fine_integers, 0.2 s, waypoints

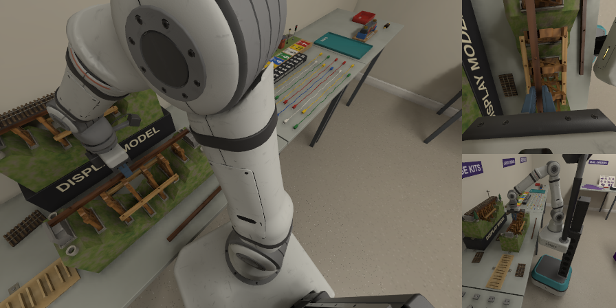R 397 232 195, 0 0 -100, -95 -31 0, 11. Base. Head -29 53. Camera -12 114 676, 53 -29 -80, -48 -88 0
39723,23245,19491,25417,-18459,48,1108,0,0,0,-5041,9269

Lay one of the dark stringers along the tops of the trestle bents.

39737,23268,19300,25406,-18452,65,657,-1,0,0,-5025,9272
